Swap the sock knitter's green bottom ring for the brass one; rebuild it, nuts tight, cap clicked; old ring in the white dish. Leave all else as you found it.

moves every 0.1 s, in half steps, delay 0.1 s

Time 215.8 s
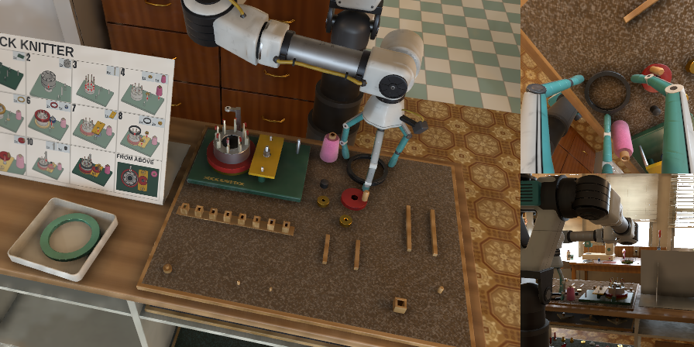C547 R567690438500600500404500470104t500442700i551529700m450529700e481609457

Rt500502500i498499500m502499500
Rt500504500i496498500m504497500
hold
Rt500504500i496498500m504498500
Rt500504500i496498500m504498500
Rt500504500i496498500m504498500
Rt500504500i496498500m504497500
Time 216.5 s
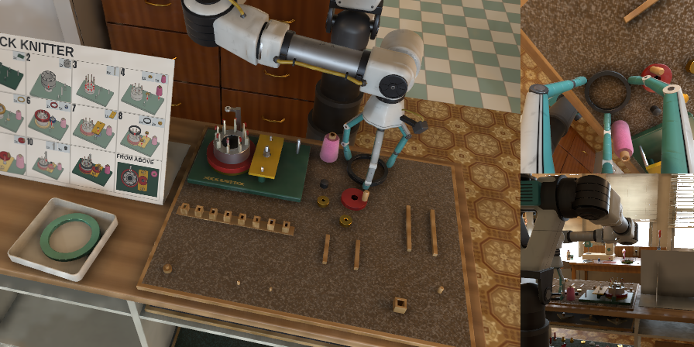C547 R567690438500600500404500470090t500449700i545526700m456526700e481609457

Rt500505500i500500499m500500499
Rt500502499i497498499m503498499
Rt500507499i489494499m511494499
Rt500512498i482489498m519489498
Rt500514499i481489498m520489498
hold
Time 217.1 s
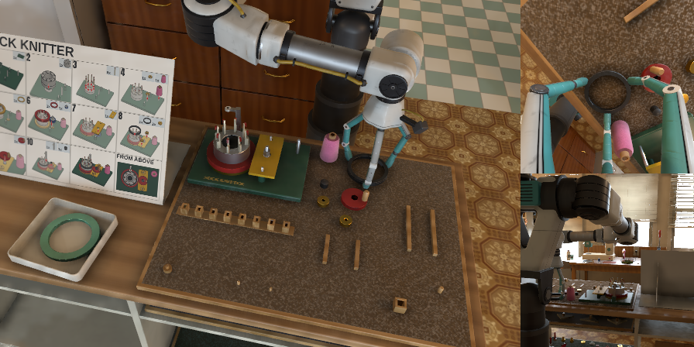C547 R567690438500600500404500470086t500452699i544525699m457525699e481609457

Rt500513499i481490498
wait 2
R503488501
R503472501
R503448501
R500426500
R490404502
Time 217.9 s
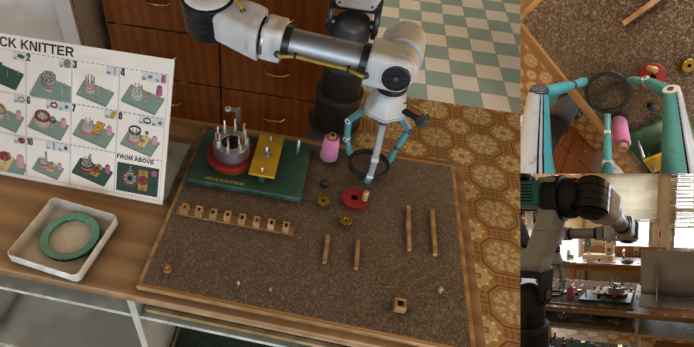C547 R567684438500600500404500470086t500452699i544525699m457525699e480607457

R475392503501496502500i481491498
R448400504501492502500
R419420506500486500500
R394448507500484500500
R381470507502482499500
